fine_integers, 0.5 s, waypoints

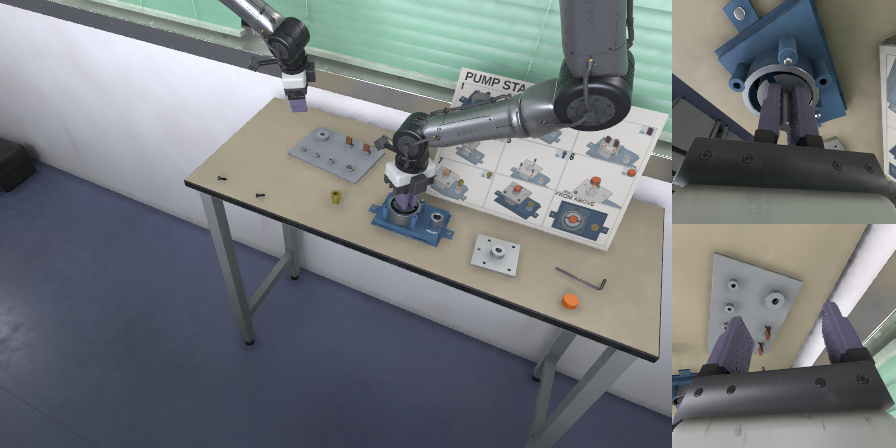R -112 -311 150, -25 -13 -96, -72 -64 27, 72. L -58 69 63, 0 0 -100, -91 42 0, 12. Base. Camera 624 460 798, -51 -45 -73, -66 75 0
-11199,-31079,15004,26459,-12061,-2641,7225,-5791,6883,6259,16868,-26487,30,1158,0,0,0

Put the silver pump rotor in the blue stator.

-11200,-31056,14983,26456,-12061,-2643,3225,-5794,6875,6058,16907,-26547,-28,3358,-1,0,1
